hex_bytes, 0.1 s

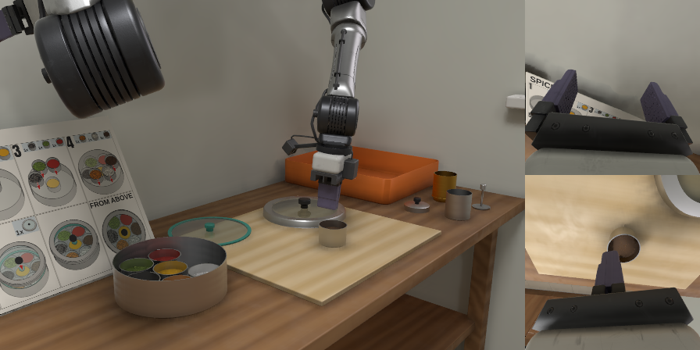R 130 327 1048, -8 100 1, 42 3 91, 0. L -389 -11 932, -84 27 47, 46 -12 88, 94. Base. Camera 429, 0 25 97, 100 0 0

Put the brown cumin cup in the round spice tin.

7E18458077E17D782FFF3800800800800800800000800800800
